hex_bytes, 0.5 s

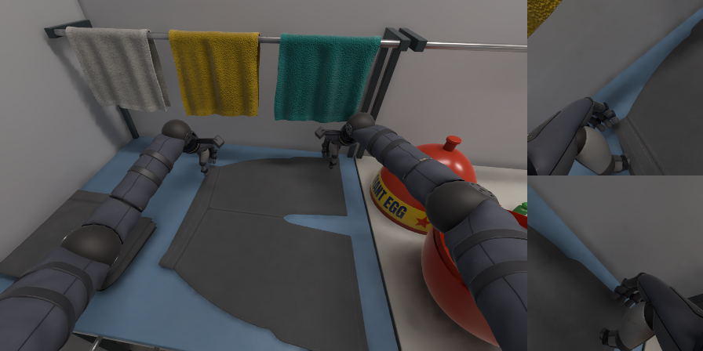R 235 507 647, 0 100 0, -10 0 99, 50, tips 15 15 124, 21 80 126, 4 79 125, -12 80 122, -27 82 109. L -189 503 605, 0 100 2, -16 2 -99, 51, tips 15 -14 124, 21 -79 125, 4 -80 125, -12 -80 122, -27 -82 109. Base. Head 0 42. Camera 1326, 0 67 74, 100 0 0

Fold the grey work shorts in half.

7DF87882C8158127E678F8008008008008008008008008008008008008008008008067458497C08007D578E800800800800800800800800800800800800800800800800800800800800
